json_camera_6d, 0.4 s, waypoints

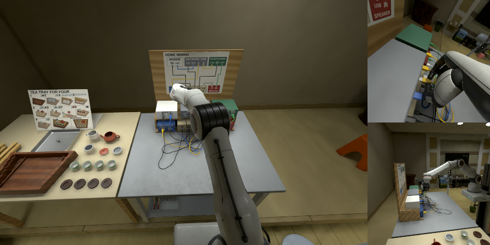R 115 -19 1006, 3 60 80, 100 5 -7, 2, tips 24 50 155, 26 82 157, 9 64 90, -15 61 80, -31 59 73. Base. Head -2 42. Camera 794, 0 -74 -67
{"arm": {"position": [0.115, -0.019, 1.006], "rotation": [0.078, -0.797, 0.599, 0.996, 0.045, -0.070], "gripper": 0.002, "thumb": [0.024, 0.050, 0.155], "index": [0.026, 0.082, 0.157], "middle": [0.009, 0.064, 0.090], "ring": [-0.015, 0.061, 0.080], "little": [-0.031, 0.059, 0.073]}, "base": [0.000, 0.000, 0.000], "head": [-0.034, 0.732]}

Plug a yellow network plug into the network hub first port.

{"arm": {"position": [0.114, -0.023, 1.010], "rotation": [0.077, -0.799, 0.596, 0.997, 0.045, -0.069], "gripper": 0.000, "thumb": [0.024, 0.054, 0.154], "index": [0.026, 0.078, 0.155], "middle": [0.009, 0.063, 0.092], "ring": [-0.014, 0.060, 0.082], "little": [-0.030, 0.059, 0.074]}, "base": [0.000, 0.000, 0.000], "head": [-0.035, 0.732]}
